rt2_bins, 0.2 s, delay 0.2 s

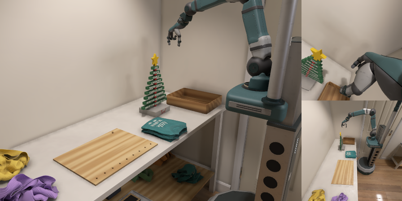R 618 -94 1189, 1 -2 -100, 99 -17 1, 44, tips 15 6 124, 15 87 125, 6 43 74. Base. Camera -277 1249 1371, 59 -73 -33, -78 -63 0

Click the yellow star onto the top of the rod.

0 128 128 128 128 128 128 139 128 128 128 128 128 128 128 128 128 128 128 128
